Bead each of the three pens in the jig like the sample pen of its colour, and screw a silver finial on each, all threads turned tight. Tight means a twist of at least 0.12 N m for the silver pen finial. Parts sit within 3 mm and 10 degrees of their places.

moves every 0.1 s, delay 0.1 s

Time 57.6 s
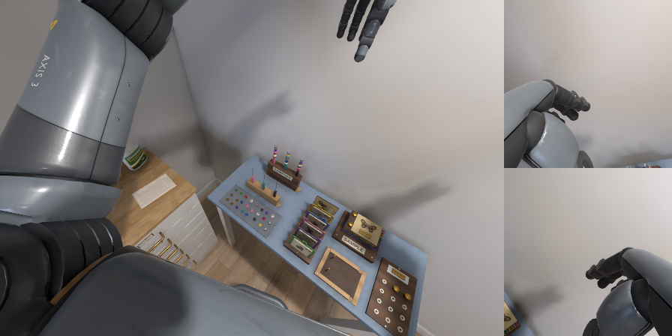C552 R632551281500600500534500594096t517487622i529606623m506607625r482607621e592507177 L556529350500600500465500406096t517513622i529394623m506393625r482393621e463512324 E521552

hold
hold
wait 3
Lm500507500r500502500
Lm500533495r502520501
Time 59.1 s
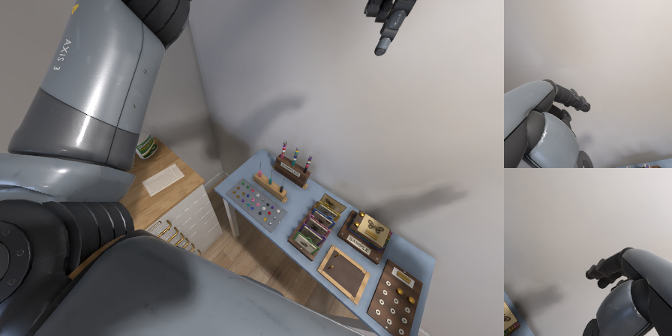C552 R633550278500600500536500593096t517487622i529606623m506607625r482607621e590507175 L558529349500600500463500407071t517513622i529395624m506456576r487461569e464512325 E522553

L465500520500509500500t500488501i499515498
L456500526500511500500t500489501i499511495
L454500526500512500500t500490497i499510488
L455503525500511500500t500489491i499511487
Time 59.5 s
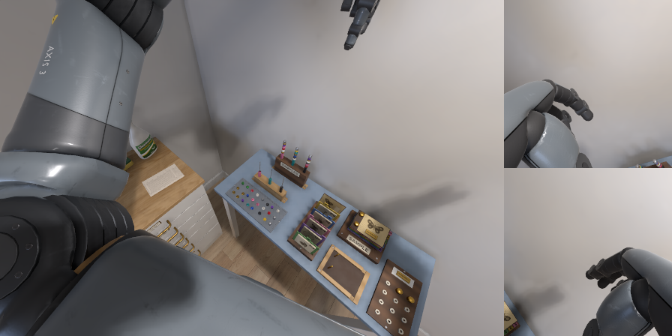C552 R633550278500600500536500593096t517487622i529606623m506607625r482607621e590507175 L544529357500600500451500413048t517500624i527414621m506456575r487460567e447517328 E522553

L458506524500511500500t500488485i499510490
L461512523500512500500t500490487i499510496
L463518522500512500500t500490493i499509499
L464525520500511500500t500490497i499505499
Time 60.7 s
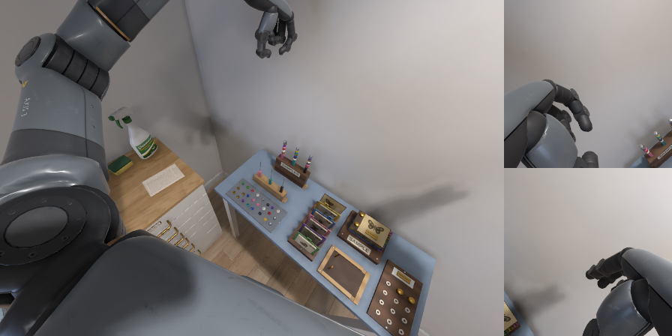C552 R633551278500600500536500593096t517487622i529606623m506607625r482607621e590507175 L512547375500600500424500435012t517474607i526435609m506456575r487460567e421536327 E522553

Lt500500501i500499500m500501500r500500499
Lt499503501m500500501r500500501
hold
hold
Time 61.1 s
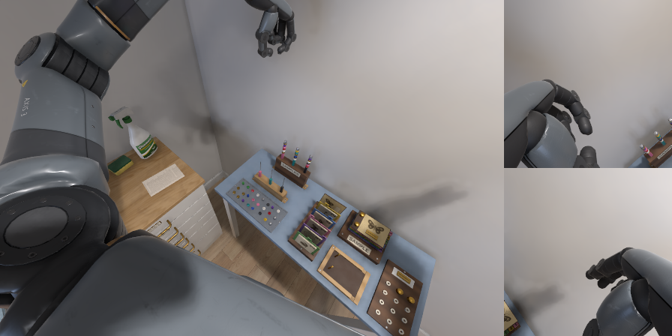C552 R633550278500600500536500593096t517487622i529606623m506607625r482607621e591507175 L512547375500600500424500435009t517471607i526436608m506457575r487460566e421536327 E522553

hold
hold
hold
hold
L501500499499499499500
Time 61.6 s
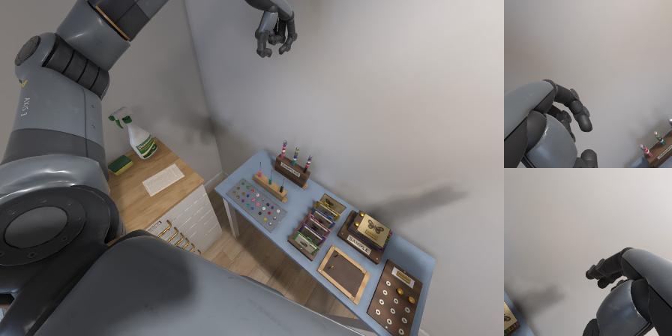C552 R633550278500600500536500593096t517487622i529606623m506607625r482607621e590507175 L512547375500600500424500435010t517472607i526435608m506456575r487460567e421536327 E522553

L504501496497499497500
L507501492495499494500
L511502488492498491500e495503498
L514502485488497488500e495503498
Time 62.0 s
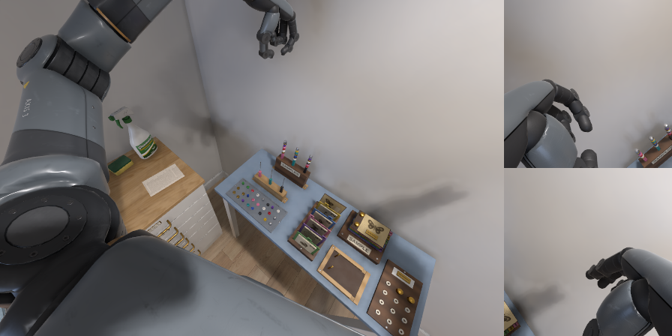C552 R633550278500600500536500593096t517487622i529606623m506607625r482607621e590507175 L515547373507600495425501434010t517472607i526435608m506456575r487460567e420537326 E522553

L516501481485495485500e494506498
L519499478481494483500e494508498
L520496476477493481500e494509498
L520492475472492479500e492511497
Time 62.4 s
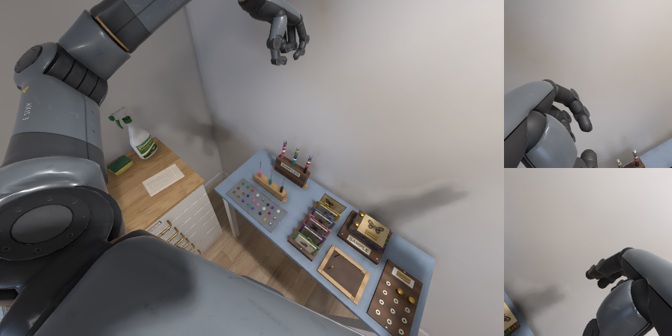C552 R633550278500600500536500593096t517487622i529606623m506607625r482607621e590507175 L524547363530591472431501428010t517472607i526435609m506456575r487460567e418540326 E522553

L519487476468490478500e491510496
L517483478462488478500e489512495
L514479482457486478500e490513495
L510476490452485478500e488514494
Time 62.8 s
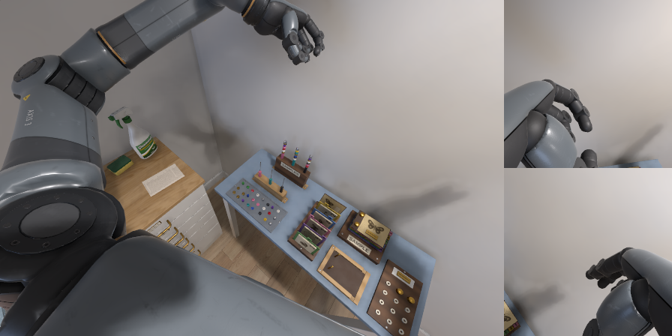C552 R633550278500600500536500593096t517487622i529606623m506607625r482607621e590507175 L533539352562553442442481421010t517472607i526435609m506456575r487460567e414545324 E522553

L506475500447484478500e487513493
L501478511442483479500e487513492
L496483522438483481500e487513490
L491487532435483481500e488513491
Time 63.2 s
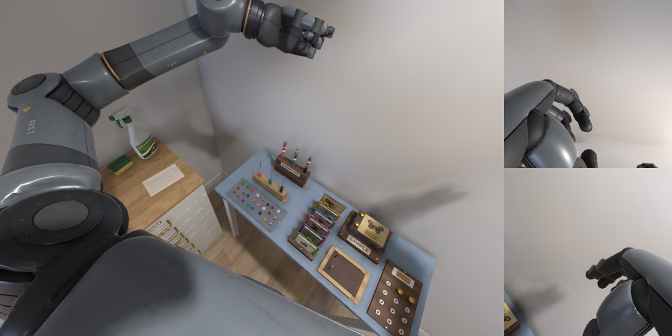C552 R633550278500600500536500593096t517487622i529606623m506607625r482607621e590507175 L535527354583480448447439441010t517472607i526435609m506456575r487460567e408550320 E522553

L487486536436486481500e490510492
L485482535438490480500e494510495
L485482534439493479500e496509496
L485491533439495480500e498509498
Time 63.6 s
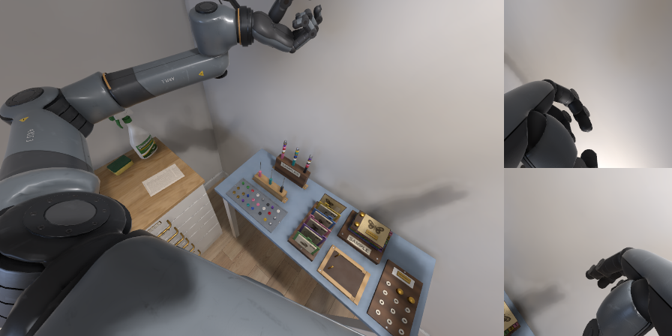C552 R633550278500600500536500593096t517487622i529606623m506607625r482607621e591507175 L529518371574433509433426499010t517472607i526435609m506456575r487460567e405554318 E522553

L486502531440497481500e497508497
L487513528440498482500e497508497
L490522522440500484500e497509496
L493530515440501485500e497509496
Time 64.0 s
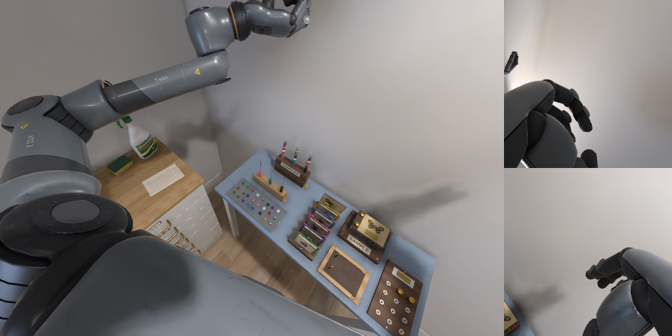C552 R633550278500600500536500593096t517487622i529606623m506607625r482607621e590507175 L523521386555452568417470547010t517472607i526435609m506456575r487460567e404557316 E522553

L497535508441502486500
L499540500443502488500
L495551498444500492500e495508494
L481575503445494500500
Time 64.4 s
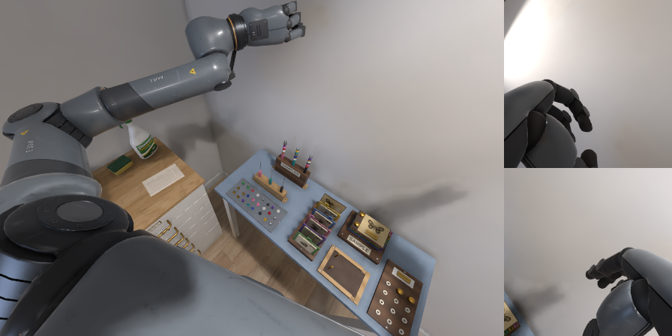C552 R633550278500600500536500593096t517487622i529606623m506607625r482607621e590507175 L521540390553513584418532547010t517472607i526435609m506456575r487460567e402559314 E522553

L464596506449489509500e485508484
L450600503455486514500e484507482
L447593493460486515500e485505482
L450581483464488515500e487502484
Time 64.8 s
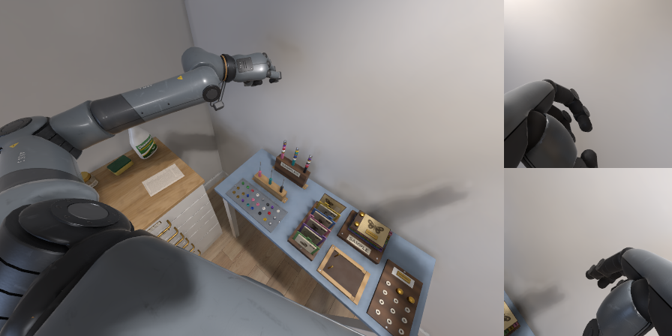C552 R633550278500600500536500593096t517487622i529606623m506607625r482607621e590507175 L504582389535573559409541503010t517472607i526435609m506456575r487460567e395562307 E522553

L455568476467490514500e489500486
L460556474471491512500e491500488
L464545474476493511500e492500489
L469536477481494510500e494498492
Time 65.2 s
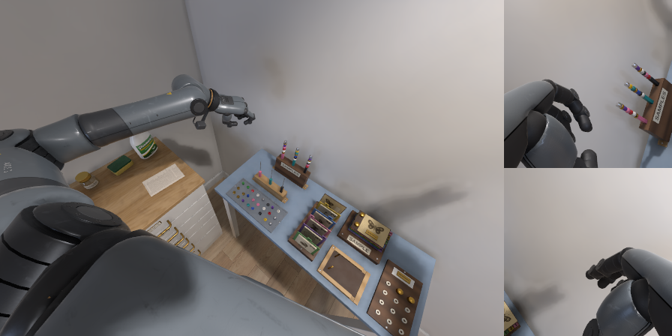C552 R633551278500600500536500593096t517487622i529606623m506607625r482607621e590507175 L484611378512597522405518475010t517472607i526435609m506456575r487460567e391563301 E522553

L475527481485495508500e495499493
L481519485489497506500
L488511490493499504500
L495504495496499502500
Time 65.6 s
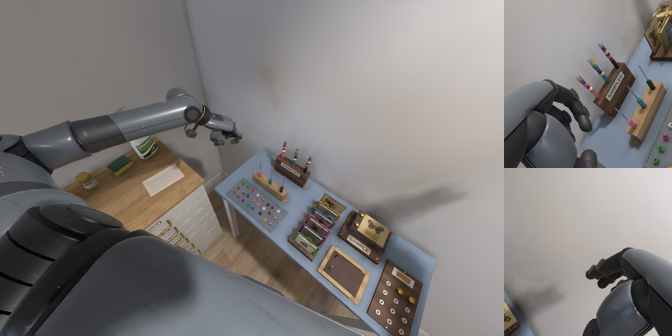C552 R633550278500600500536500593096t517487622i529606623m506607625r482607621e591507175 L474622369501600502405502467010t517472607i526435609m506456575r487460567e389562298 E522553

L499501499
hold
hold
hold
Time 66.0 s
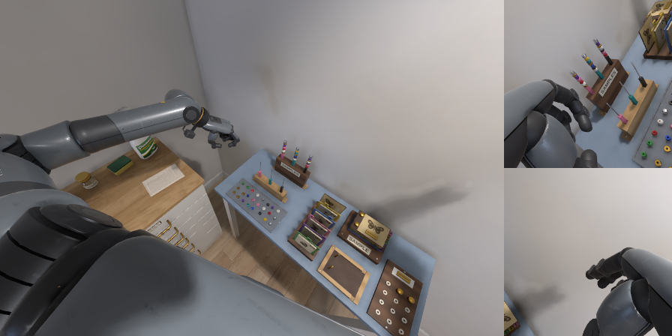C552 R633550278500600500536500593096t517487622i529606623m506607625r482607621e590507175 L473623369500600500406500467010t517472607i526435609m506456575r487460567e389562298 E522553

hold
hold
L501499499
hold
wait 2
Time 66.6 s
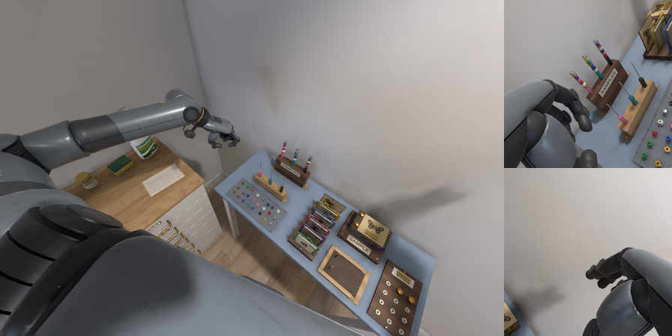C552 R633550278500600500536500593096t517487622i529606623m506607625r482607621e590507175 L473623368500600500406500467010t517472607i526435609m506456575r487460567e389562298 E522553

L509511493500508500500
L519522485500515500500
L524526483500518500500
L524526483500518500500
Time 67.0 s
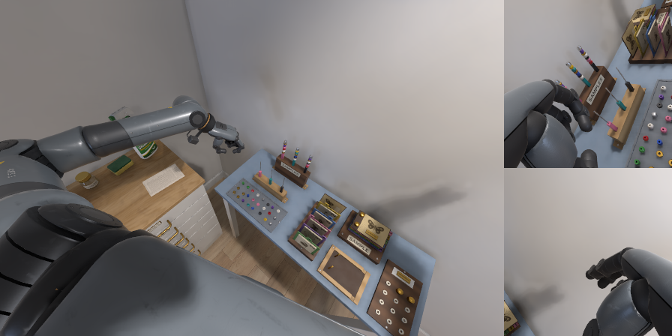C552 R633550278500600500536500593096t517487622i529606623m506607625r482607621e591507175 L480630363500600500401500484010t517472607i526435609m506456575r487460567e393569301 E522553

L523526482500518500500
L522526482500518500500
L522525482500517500500
L522525482500517500500
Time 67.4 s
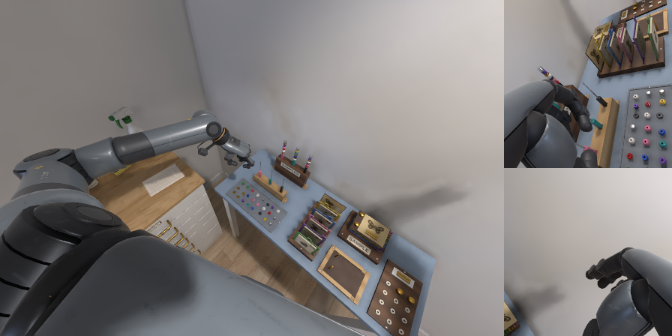C552 R633550278500600500536500593096t517487622i529606623m506607625r482607621e590507175 L490641356500600500401500511010t517472607i526435609m506456575r487460567e399578305 E522553

L522526482500518500500
L523526483500518500500
L523525483501517500500
L522525482500517500500
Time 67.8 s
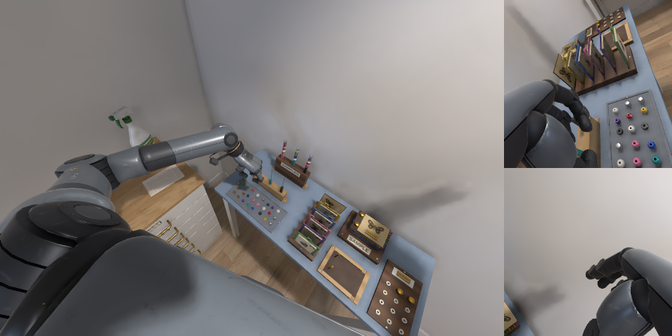C552 R633550278500600500536500593096t517487622i529606623m506607625r482607621e590507175 L499653348500600500407500537010t517472607i526435609m506456575r487460567e409586308 E522553

L522525482500518500500
L522526483500518500500
L520529484500517500500
L517530486500517500500
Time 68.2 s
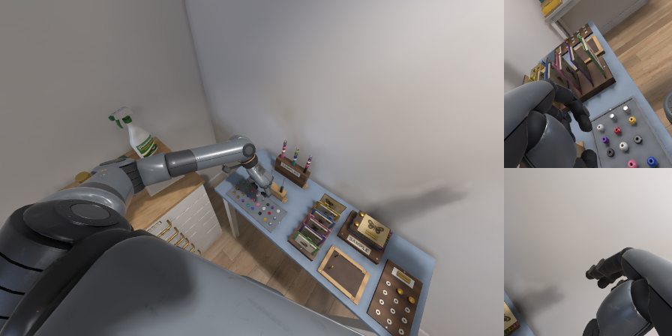C552 R633550278500600500536500593096t517487622i529606623m506607625r482607621e590507175 L509665340500600500420500561010t517472607i526435609m506456575r487460567e420593312 E522553

L514532488500517500500
L511535490500518500500
L507536494501518500500
L504534496501516500500
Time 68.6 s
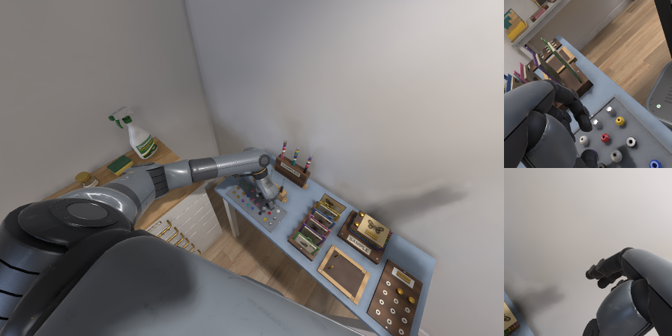C552 R633550278500600500536500593096t517487622i529606623m506607625r482607621e590507175 L514680336500600500440500580010t517472607i526435609m506456575r487460567e434599313 E522553

L502521498500510500500
hold
hold
hold
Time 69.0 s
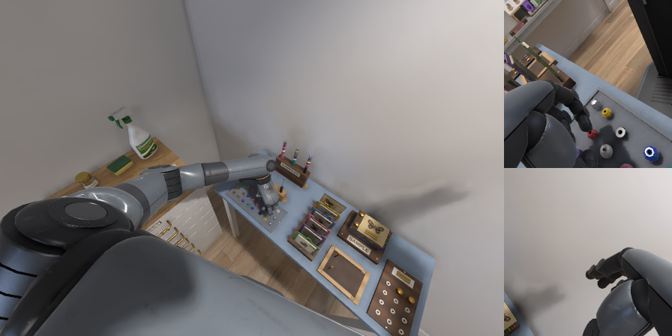C552 R633550278500600500536500593096t517487622i529606623m506607625r482607621e590507175 L514685336500600500447500585010t517472607i526435609m506456575r487460567e439600313 E522553

hold
hold
L498508500
L497515500
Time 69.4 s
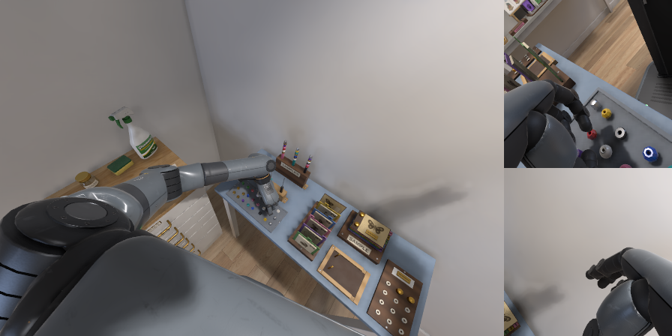C552 R633550278500600500536500593096t517487622i529606623m506607625r482607621e590507175 L514686336500600500447500585010t517472607i526435609m506456575r487460567e439600313 E522553

L497517500
L499516500
L500512500
L500507499
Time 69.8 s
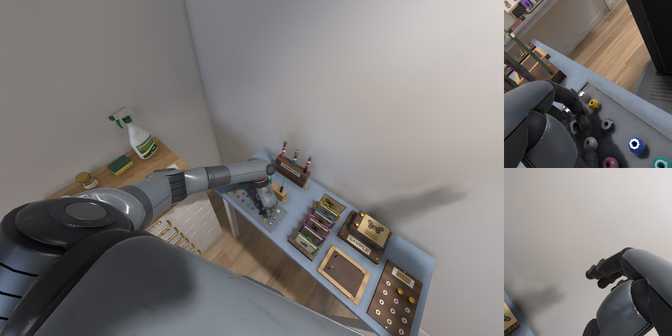C552 R633550278500600500536500593096t517487622i529606623m506607625r482607621e590507175 L513693336500600499447500585010t517472607i526435609m506456575r487460567e443602311 E522553

L500503500
hold
Lt500500501i500499501
hold
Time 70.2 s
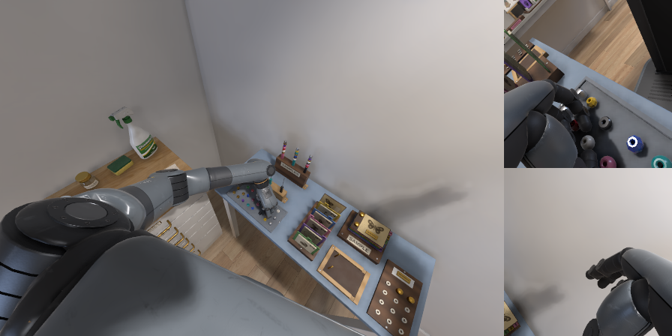C552 R633550278500600500536500593096t517487622i529606623m506607625r482607621e590507175 L513693336500600500447500585010t517472607i526435609m506456575r487460567e443602311 E522553

hold
L500502500
L500503500t500501501
Li500499501
hold
Lt501501501
hold
Lt500498501i500502501
Lt500496501i500504501
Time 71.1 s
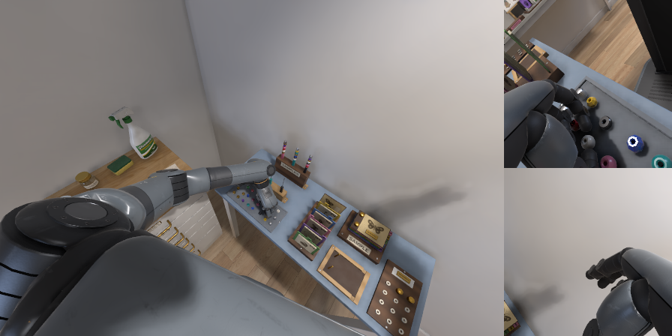C552 R633550278500600500536500593096t517487622i529606623m506607625r482607621e590507175 L513693336500600500447500585010t518472607i526435609m506456575r487460567e444602312 E522553

L499502499t500496500i500505500
L499502500i500505500
Lt500498500i500505500
Li500504500
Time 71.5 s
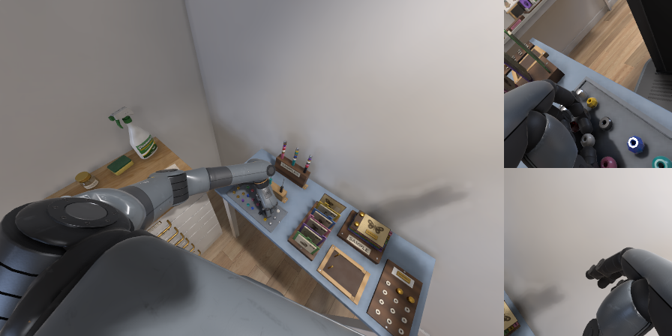C552 R633550278500600500536500593096t517487622i529606623m506607625r482607621e590507175 L513693336500600500447500585004t518468607i525440608m506456575r487460567e443602312 E522553

Lt500501500i500501500
Lt500499499i500502499m500500497r500500497
hold
Lt500497499i500504499m500500497r500500497
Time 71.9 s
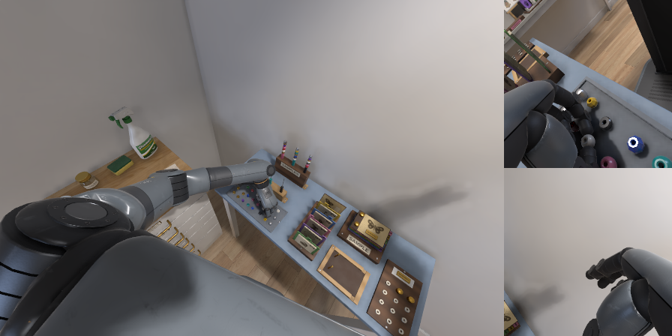C552 R633550278500600500536500593096t517487622i529606623m506607625r482607621e590507175 L513694336500600500447500585003t517469607i525442608m506456573r487460565e443602312 E522553

L499500500m500500497r500500497
L499496500500497500500
L500490500500494500500t501496499m500500497r500500497
L500480501500489500500e477494501
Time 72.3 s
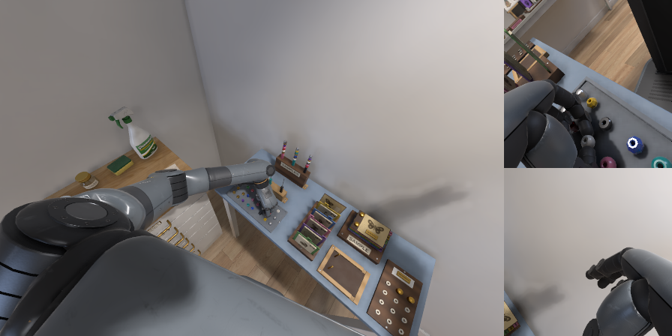C552 R633550278500600500536500593096t517487622i529606623m506607625r482607621e590507175 L513692336500600500444500583002t517468607i525443609m506456570r487460562e440602311 E522553

L500472501500484500500i500504498m500500497r500499498e470492500
L500468503500482500500e469491498
L500468505500482499500
L501469508500482499500t501496499m500499499r500499499
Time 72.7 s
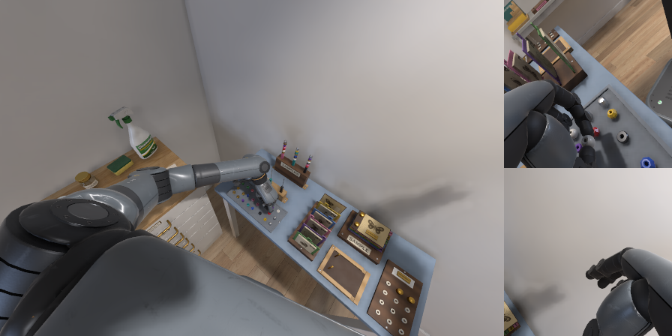C552 R633550278500600500536500593096t517487622i529606623m506607625r482607621e591507175 L513680337500600500427500568002t517468607i525443609m506456566r487459559e428599311 E522553

L503471512500482500500
L505473516500482500500
L505474519500482500500
L505477521500482500500
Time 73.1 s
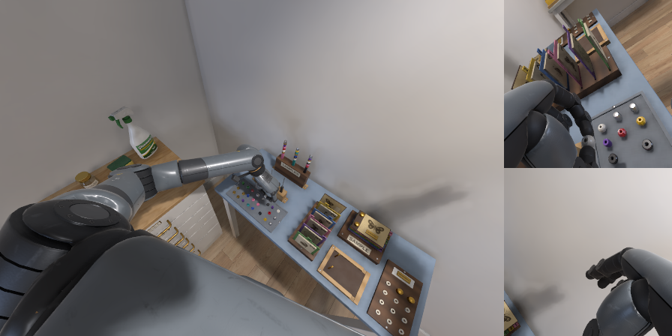C552 R633550278500600500536500593096t517487622i529606623m506607625r482607621e590507175 L515668343500600500411500545002t517468607i525443609m506455566r487458558e422595311 E522553

L506479523500482500500
L506480525500482500500
L506480526500482499500
L506481525500482499500
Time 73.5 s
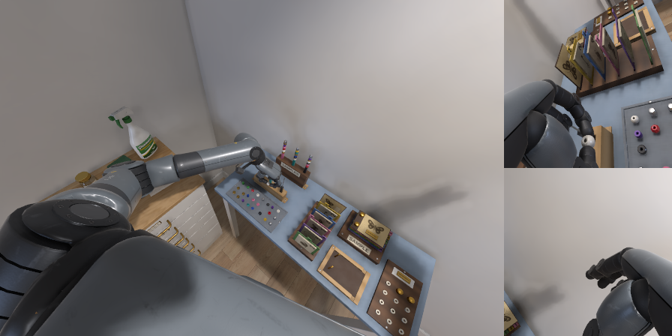C552 R633550278500600500536500593096t517487622i529606623m506607625r482607621e590507175 L517658353500600500402500519002t517468607i525443609m506455566r487458558e422594312 E522553

L506481525500482500500
L507480525500482500500
L506482523500483500500
L503489514501489500500
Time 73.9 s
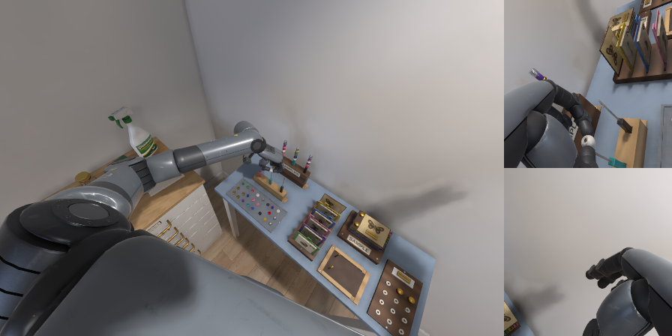C552 R633550278500600500536500593096t517487622i529606623m506607625r482607621e590507175 L520650364500600499400500492002t517468607i525443609m506455566r487458558e424593314 E522553

hold
L500500500
hold
L500501499
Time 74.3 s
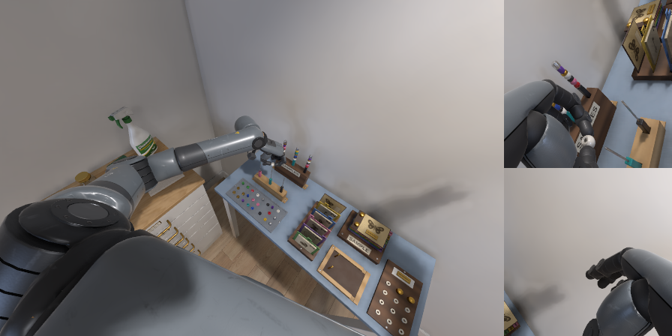C552 R633550278500600500536500593096t517487622i529606623m506607625r482607621e590507175 L521648366500600500401500486002t517468607i525443609m506455566r487458558e424593314 E522553

L498507495
L496512491
L498511494
L501507500
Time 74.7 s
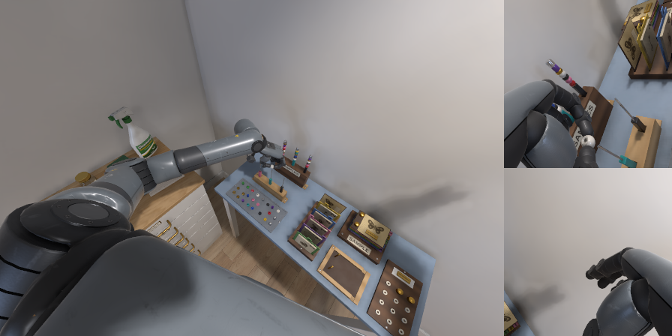C552 R633550278500600500536500593096t517487622i529606623m506607625r482607621e590507175 L520651364500600500401500486002t517468607i525443609m506455566r487458558e423594312 E522553

L503506503
L503506503
L502507501
L500509500
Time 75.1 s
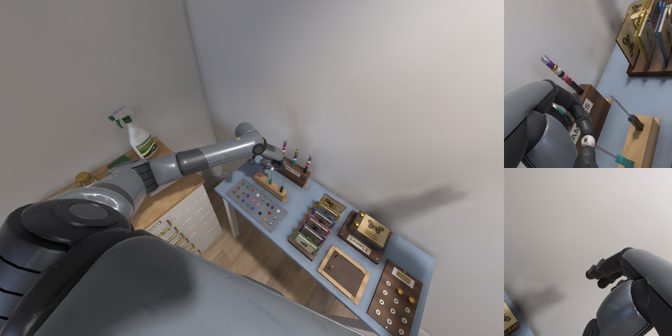C552 R633550278500600500536500593096t517487622i529606623m506607625r482607621e590507175 L521654365500600500401500486002t517468607i525443609m506455566r487458558e425595312 E522553

L499518499
L498526499
L499531499
L500530500
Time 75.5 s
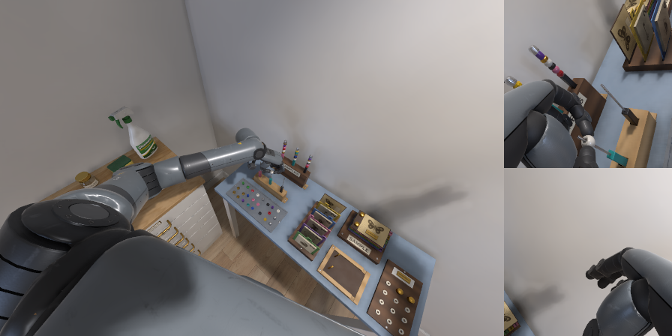C552 R633550278500600500536500593096t517487622i529606623m506607625r482607621e591507175 L520663365500600500401500486002t517468607i525443609m506455566r487458558e427598311 E522553

L500521500
L500511500
L500504500
hold
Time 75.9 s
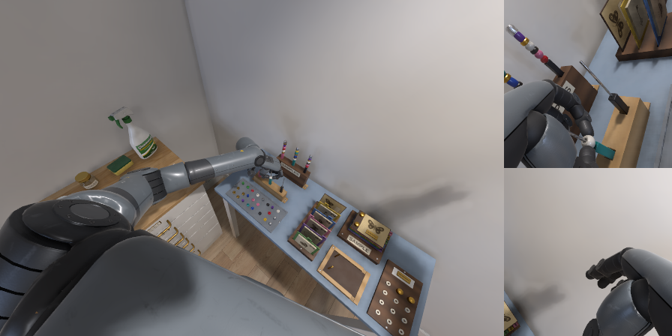C552 R633550278500600500536500593096t517487622i529606623m506607625r482607621e590507175 L521671364500600500401500486002t517468607i525443609m506455566r487458558e429600310 E522553

hold
L500500500
Lt501497499i500503498
Lt500499500i500501500
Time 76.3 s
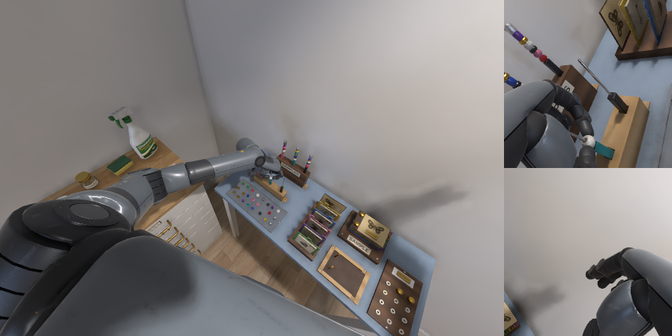C552 R633550278500600500536500593096t517487622i529606623m506607625r482607621e590507175 L521671365500600500401500486002t517468607i525443609m506455566r487458558e429600310 E522553

Lt500501500i500499500
Lt500501500i500499500
Lt500502500i500498500
Lt500503500i500498500
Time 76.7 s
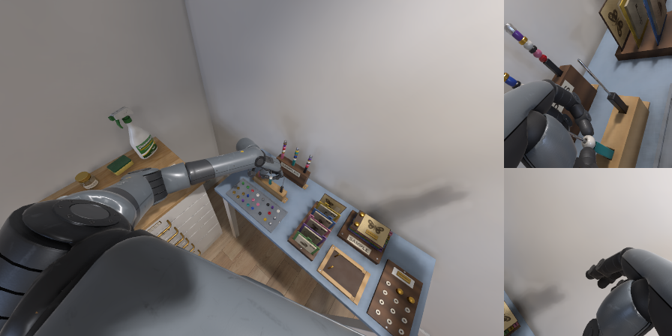C552 R633550278500600500536500593096t517487622i529606623m506607625r482607621e590507175 L521671365500600500401500486005t517470607i525441609m506455566r487458558e429600310 E522553

Lt500505500i500494500m500500501r500500501
Lt501503500m500501505r500501504
Lt501501500m500501507r500501505
Li500498500m500500506r500501505
